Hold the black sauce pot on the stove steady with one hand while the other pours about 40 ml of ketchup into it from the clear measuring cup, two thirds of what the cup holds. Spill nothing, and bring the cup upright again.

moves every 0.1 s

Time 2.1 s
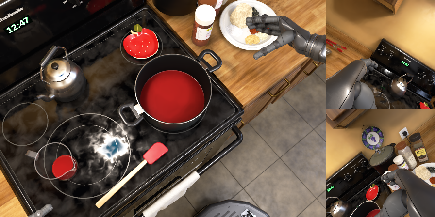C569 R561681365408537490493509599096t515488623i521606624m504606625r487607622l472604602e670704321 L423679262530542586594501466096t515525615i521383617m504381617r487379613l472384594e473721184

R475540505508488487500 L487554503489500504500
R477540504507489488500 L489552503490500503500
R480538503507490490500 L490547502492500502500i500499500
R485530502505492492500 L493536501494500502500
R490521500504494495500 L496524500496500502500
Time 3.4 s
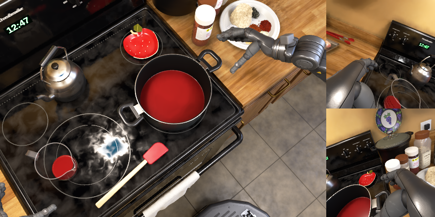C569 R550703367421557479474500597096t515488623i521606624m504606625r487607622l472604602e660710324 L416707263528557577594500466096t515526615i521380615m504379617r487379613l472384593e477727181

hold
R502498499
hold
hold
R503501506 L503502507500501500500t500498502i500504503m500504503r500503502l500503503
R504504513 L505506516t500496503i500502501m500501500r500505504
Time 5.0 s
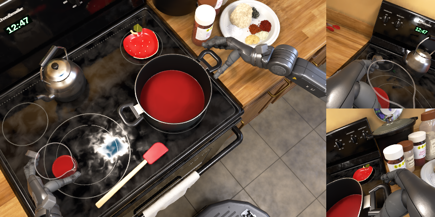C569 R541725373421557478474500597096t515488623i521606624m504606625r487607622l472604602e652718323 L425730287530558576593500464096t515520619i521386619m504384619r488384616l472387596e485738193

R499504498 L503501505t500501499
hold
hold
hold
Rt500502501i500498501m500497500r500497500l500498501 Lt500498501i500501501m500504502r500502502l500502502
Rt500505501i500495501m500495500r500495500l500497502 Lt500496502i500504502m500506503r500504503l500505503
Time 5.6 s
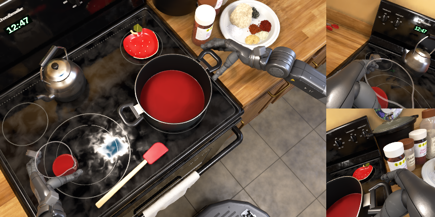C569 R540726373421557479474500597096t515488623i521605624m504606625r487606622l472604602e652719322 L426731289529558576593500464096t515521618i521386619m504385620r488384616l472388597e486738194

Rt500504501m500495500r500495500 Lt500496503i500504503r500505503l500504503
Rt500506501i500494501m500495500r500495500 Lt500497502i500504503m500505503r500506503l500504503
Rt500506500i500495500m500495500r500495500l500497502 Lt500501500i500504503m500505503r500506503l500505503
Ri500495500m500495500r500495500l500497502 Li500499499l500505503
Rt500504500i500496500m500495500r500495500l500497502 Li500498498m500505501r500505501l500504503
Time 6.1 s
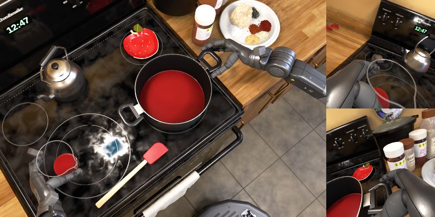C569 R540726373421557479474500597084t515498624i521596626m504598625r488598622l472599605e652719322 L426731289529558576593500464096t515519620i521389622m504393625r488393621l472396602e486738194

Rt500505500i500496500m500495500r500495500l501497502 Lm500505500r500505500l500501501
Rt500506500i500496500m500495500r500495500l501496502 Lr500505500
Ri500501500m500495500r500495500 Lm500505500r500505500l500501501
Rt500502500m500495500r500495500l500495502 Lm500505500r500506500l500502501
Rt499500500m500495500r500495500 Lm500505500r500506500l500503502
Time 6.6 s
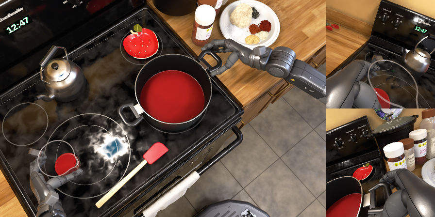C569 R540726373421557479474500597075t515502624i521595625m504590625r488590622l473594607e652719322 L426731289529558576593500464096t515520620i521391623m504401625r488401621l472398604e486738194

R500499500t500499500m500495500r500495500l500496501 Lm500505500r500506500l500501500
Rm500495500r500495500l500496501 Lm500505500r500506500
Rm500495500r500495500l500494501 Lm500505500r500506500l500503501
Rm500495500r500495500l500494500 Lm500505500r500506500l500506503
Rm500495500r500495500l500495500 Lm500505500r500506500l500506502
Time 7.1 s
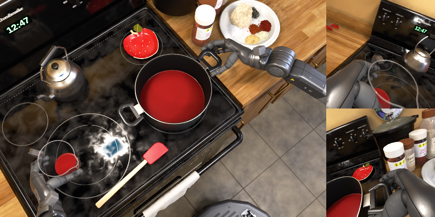C569 R540726373421557479474500597072t515501624i521595626m504582625r488582622l473585609e652719322 L426731289529558576593500464096t515519620i521391623m504407625r488410621l473405607e486738194

Rm500495500r500495500l500496500 Lt500495502i501504502m500501500r500496500l499500500
Rm500495500r500495500l500495500 Lt500490503i500507503l500498499
Rm500495500r500495500l500495500 Lt500486504i500509503m500501500l500497499
Rm500495500r500495500l500496500 Lt500488503i500507502m500502500
Rm500495500r500495500l500495500 Lt500490503i500505502m500505500
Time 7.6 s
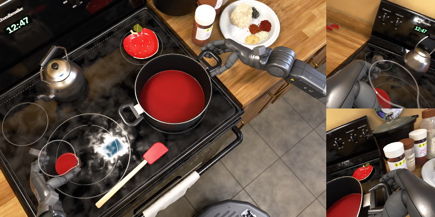C569 R540726373421557479474500597069t515501624i521595626m504575625r488575622l473578609e652719322 L426731289529558576593500464091t515510623i521399626m504409625r488406621l472405607e486738194

Rm500495500r500495500l500495500 Lt500487504i500508501m500511499r500504500l500503501
Rt500504500i500499500m500499500r500507500l500505500 Lt500486504m500511499r500507500l500507502
Rt500510500i500496500m500499499r500508500 Lm500512499
Rt500515500i500493501m500498499r500507500l500506500 Lt499486503i500502500
Rt501515500
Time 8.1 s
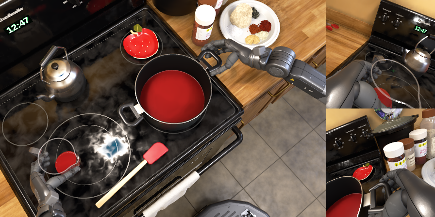C569 R540726373421557478474500597063t515505624i521594626m504573625r488579622l472581609e652719322 L426731289529558576593500464088t515509624i520404626m504409625r488413621l472412609e486738194

Rt501515500i500492501m500495499r500499500l500499500
Ri500491500r500498500l500498500
Ri499490501
L501499500
hold
Lt498488502i501503500
R500499499
hold
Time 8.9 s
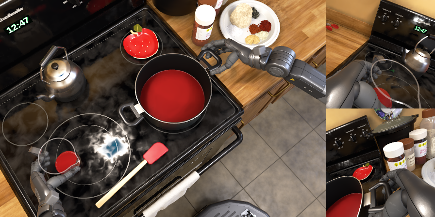C569 R540726373421557478474500597062t515506624i521594626m503571625r488577622l472579609e652719322 L426731289529558576593500464087t514508624i521404626m504409625r488413621l472412609e486738194

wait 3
R500499498
R499499498 L500500499
Lt500489503i500502501
R499499498
hold
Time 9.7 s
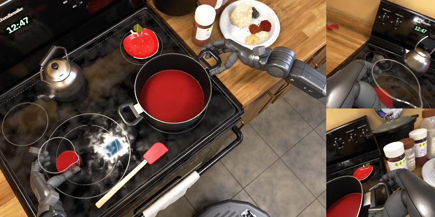C569 R540727373421557478474500597061t515506624i521594626m503571625r488577622l472579609e652719322 L426731289529558576593501464085t514507624i521404626m504410625r488413621l472412609e486738194

hold
hold
L501493499t501484503i499507501m501512499
L502486499t501481503i499508501m501513499
Ri499490500m501498500 L504472500501499502500
L507461502501498504500
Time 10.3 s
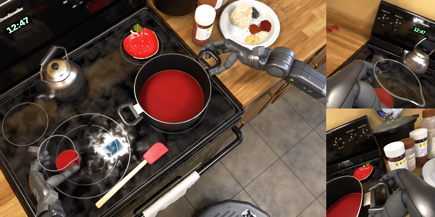C569 R540727373421557478474500597061t515506624i521594626m503571625r488577622l472579609e652719322 L426727289529558576593501464083t514506625i521405626m504411626r488413621l472412609e485737194

L513450506502497506500
L519445511501496508500
L523444514502496510500
L525445515502496511500
L527446516502495511500
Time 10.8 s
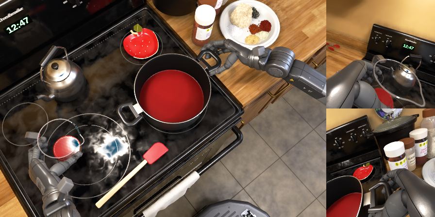C569 R540727373421557478474500597061t515506624i521594625m504571625r488577622l472579609e652719322 L434703295516559579594515470083t514506625i521405626m504411626r488413621l472412609e482732200

L529448518502495511500
L533454521501494513500
L538460524501494515500
L542464527501493516500
L544467529501493517500
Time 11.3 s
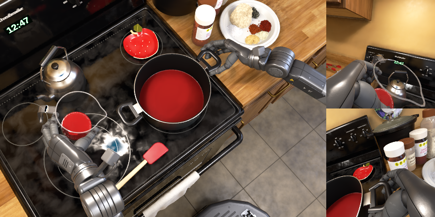C569 R540727373421557478474500597061t515506624i521594625m504571625r488577622l472579609e652719322 L449682305495559581591536480083t515507625i521405626m504411626r488413621l472412609e484726214

L546471530500493518500
L546476530500493519500
L545483529500493519500e515492528
L543491529499493519500e508488520
L542497528498494519500e501483515
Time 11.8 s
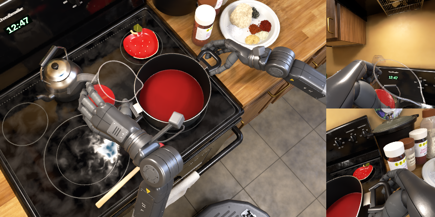C569 R540727373421557478474500597061t515506624i521594625m504571625r488577622l472579609e652719322 L470672320468553578578562490083t515507625i521405626m504411626r488413621l472412609e490721229

L541500528498494520500e502481516
L539502526498494520500e509487519
L538503525497494519500e515491522
L535505523496495519500t500483503e517495521
L532505521496495519500e517495519
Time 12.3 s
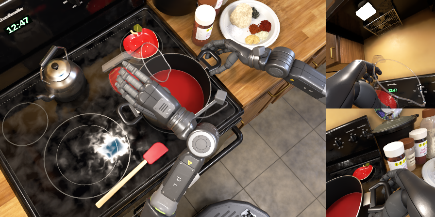C569 R540727373421557478474500597061t515506624i521594625m504570625r488577622l472579609e652719322 L488673333444542572555584493083t515507625i521405626m504411626r488413621l472412609e495715238

L527506518497495518500e515495515
L524505515497496516500
L517503510498497511500
L511501506498499507500
L504500502
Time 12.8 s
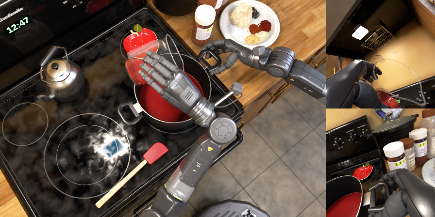C569 R540727373421557478474500597061t515506624i521594625m504570625r488577622l472579609e652719322 L498675340431531566534594492083t515507625i521406626m504412626r488413621l472412609e500714243

L501500500500500501500t498482503m500511500
L500499498
hold
hold
hold
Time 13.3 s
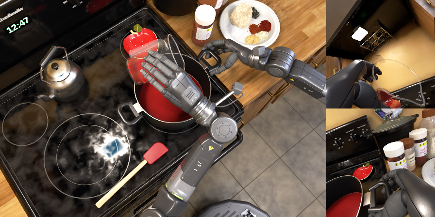C569 R540727373421557478474500597061t515506624i521594625m504570625r488577622l472579609e652719322 L498675341431530566534594492083t514507624i521406626m504412627r488413621l472412609e501714244

hold
L499498497
hold
hold
L499499498
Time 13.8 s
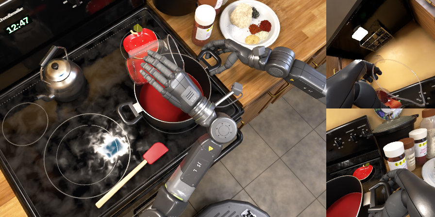C569 R540727373421557478474500597061t515506624i521594625m504570625r488577622l472579609e652719322 L498675341431530566534594492083t514507624i521406626m504412627r488413621l472412609e500714243

hold
hold
hold
hold
hold
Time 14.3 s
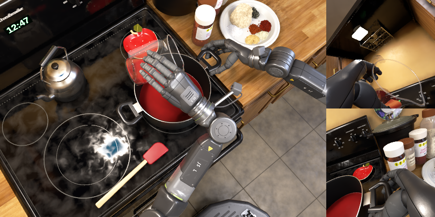C569 R540727373421557478474500597061t515506624i521594625m504570625r488577622l472579609e652719322 L498676341431530566534594492083t514507624i521406626m504412627r488413621l472412609e500714243

hold
hold
hold
hold
hold
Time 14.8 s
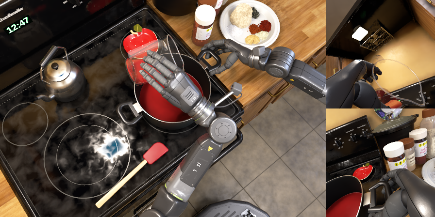C569 R540727373421557478474500597061t515506624i521594625m504570625r488577622l472579609e652719322 L498676341431530566534594492083t514507624i521406626m504412627r488413621l472412609e500714243

hold
hold
hold
hold
hold
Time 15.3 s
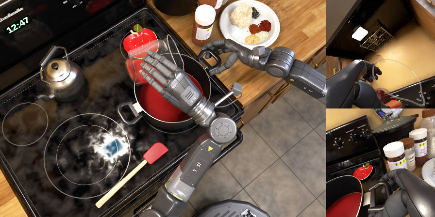C569 R540727373421557478474500597061t515506624i521594625m504570625r488577622l472579609e652719322 L498675341431530566534594492083t514507624i521406626m504412627r488413621l472412609e500714243

hold
hold
L502497499499499505500
L504496499498499509500
L507495500497499514500
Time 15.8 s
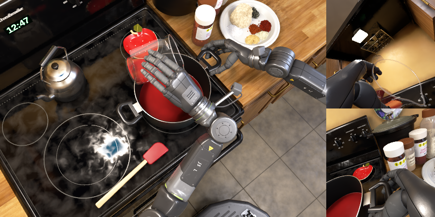C569 R540727373421557478474500597061t515506624i521594625m504570625r488577622l472579609e652719322 L499675341429527565529595491083t514507624i521406626m504412627r488413621l472412609e500713243

L508495501496500517500
L509495501495500519500
L509494501495500519500t501478503i500508500m501509497e491491498
L510495501495500518500e492490498
L511496501496500518500e493491498
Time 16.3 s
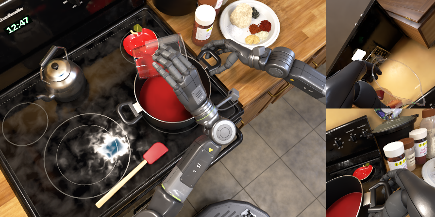C569 R540727373421557478474500597061t515506624i521594625m504570625r488577622l472579609e652719322 L503673342423511563500599484083t515506625i521406626m504411626r488413621l472412609e497710242

L511497501495500519500e494492498
L512497501495500519500e493492498
L512496501495500519500e493491498
Rt502512499m500499500 L511497501496501518500e494491498
L509497501496500516500e494491498
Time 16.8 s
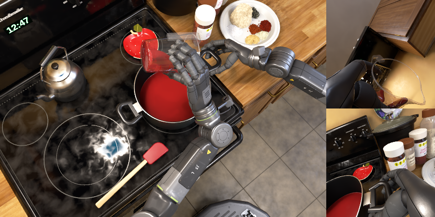C569 R540727373421557478474500597061t514506624i521594625m504571625r488577622l472579609e652719322 L509671343423491563470592476082t516506625i521406626m504411625r488413621l472412609e493706241

L508497501496500514500t499480502i500509501m500510499
L507497500497500511500
L504497499498500507500
hold
hold
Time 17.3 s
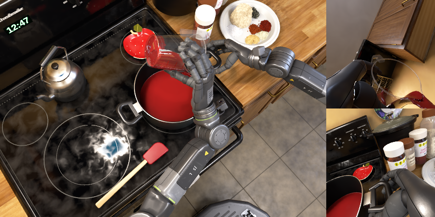C569 R540727373421557479474500597061t515507624i521594625m504571625r488577622l472579609e652719322 L511670344425482564456585472082t516506625i521406626m504412625r488413621l472412609e491704240

L500499498
Lt498480503
hold
hold
hold
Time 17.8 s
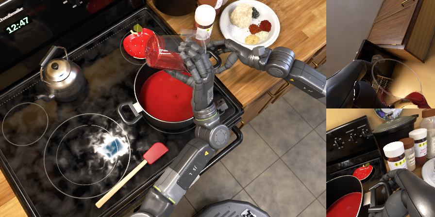C569 R540727373421557479474500597061t515507624i521594625m504571625r488577622l472579609e652719322 L511670344425482564456585472082t515506625i521406626m504412625r488413621l472412609e491704240

hold
hold
hold
hold
hold
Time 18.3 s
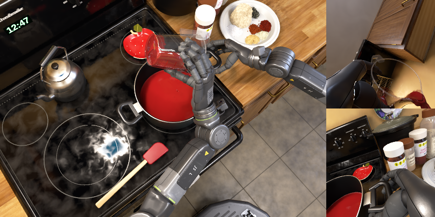C569 R540727373421557479474500597061t515507624i521594625m504571625r488577622l472579609e652719322 L511670344425482564456585472081t514505625i521406626m504412625r488413621l472412609e491704240

Lt501479503m500510499r500501500
hold
hold
hold
hold
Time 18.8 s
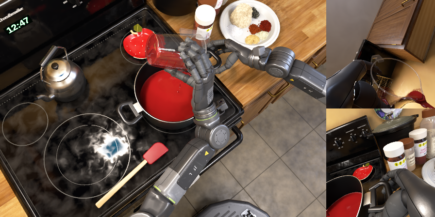C569 R540727373421557479474500597061t514507624i521594625m504571625r488577622l472579609e652719322 L511670344425482564456585472081t515505625i521405626m503412625r488414621l472412609e491704240

hold
hold
hold
hold
hold
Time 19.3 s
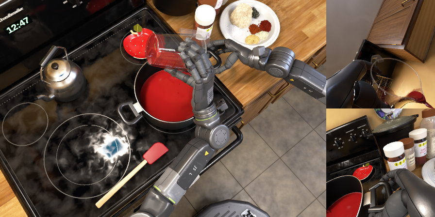C569 R540727373421557479474500597061t514507624i521594625m504571625r488577622l472579609e652719322 L511670344425482564456585472081t515504625i521405626m503412625r488414621l472412609e491704240

hold
Lt499480502i499510501m501510499
hold
hold
hold
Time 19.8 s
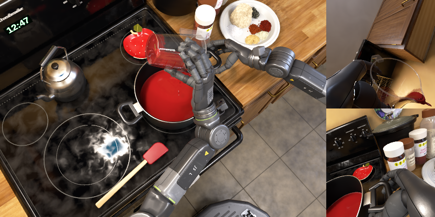C569 R540727373421557479474500597061t514507624i521594625m504571625r488577622l472579609e652719322 L511670344425482564456585472080t515504625i521405626m503413625r488414621l472412609e491704240

hold
hold
hold
hold
hold
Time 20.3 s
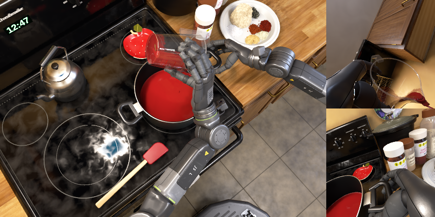C569 R540727373421557479474500597061t514507624i521594625m504571625r488577622l472579609e652719322 L511670344425482564456585472080t515504625i521405626m503413625r488414621l472412609e491704240

Lt498480502i500510501
hold
hold
hold
hold
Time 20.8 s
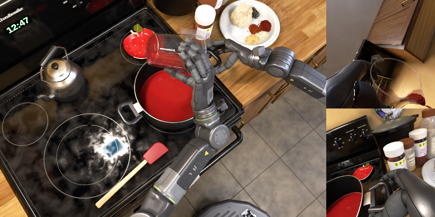C569 R540727373421557479474500597061t514507624i521594625m504571625r488577622l472579609e652719322 L511670344425482564456585472080t514504625i522406626m504413625r488414621l472412609e491704240

hold
hold
hold
Lt501480503
hold
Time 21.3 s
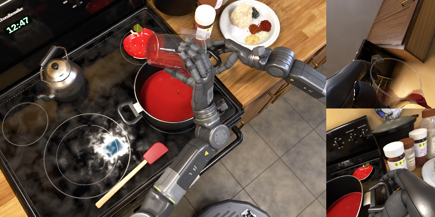C569 R540727373421557479474500597061t514507624i521594625m504571625r488577622l472579609e652719322 L511670344425482564456585472080t514504625i522406626m504413625r488414621l472412609e491704240

hold
hold
hold
hold
hold
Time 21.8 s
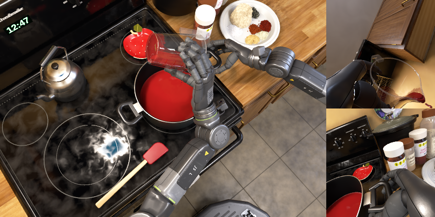C569 R540727373421557479474500597061t514507624i521594625m504571625r488577622l472579609e652719322 L511670344425482564456585472080t515504625i522405626m504413625r488414621l472412609e491704240

hold
hold
hold
hold
hold
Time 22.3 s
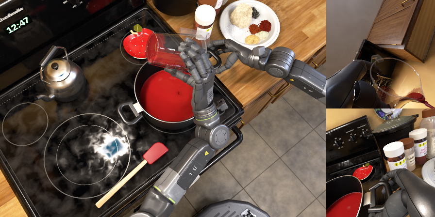C569 R540727373421557479474500597061t514507624i521594625m504571625r488577622l472579609e652719322 L511670344425482564456585472080t515504625i522405626m504413625r488414621l472412609e491704240

Rt502512500i500489501
hold
hold
hold
hold
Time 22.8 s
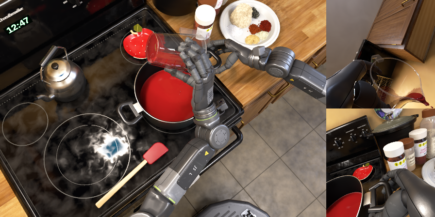C569 R540727373421557479474500597061t514507624i521594625m504571625r488577622l472579609e652719322 L511670344425482564456585472080t515504625i522405626m504413625r488414621l472412609e491704240

hold
hold
L497499497502500495500
L493499496504500490500
L490500495505500484500
